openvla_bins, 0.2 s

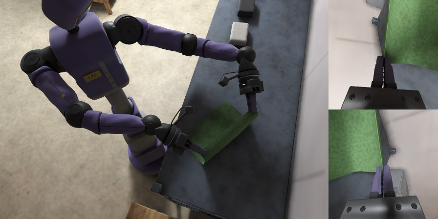R 116 131 688, 88 47 9, 16 -10 -98, 2. L 292 -3 731, 10 99 -8, -15 9 98, 2. Camera 2189, -11 -42 -90

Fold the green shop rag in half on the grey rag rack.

121 121 141 138 120 131 1 121 120 141 138 119 129 0
